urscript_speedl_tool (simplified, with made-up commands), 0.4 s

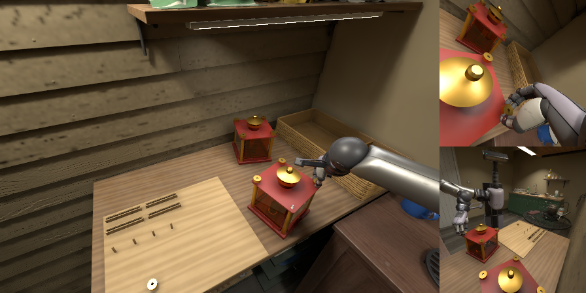R 286 436 398, 0 100 -2, 40 2 92, 16, tips 12 25 104, 20 53 105, 6 54 106, -8 34 50. Base. Camera 593, 0 61 79, 100 0 0

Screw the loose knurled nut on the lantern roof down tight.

speedl(in_tool([0.000, 0.001, 0.000, -0.01, 0.01, 2.00]), a=5)
rq_move(249)
set_thumb([0.000, 0.000, 0.000])
set_index([0.000, 0.000, 0.000])
set_middle([0.000, 0.000, 0.000])
set_ring([0.000, 0.003, -0.001])
set_base([0.000, 0.000, 0.000])
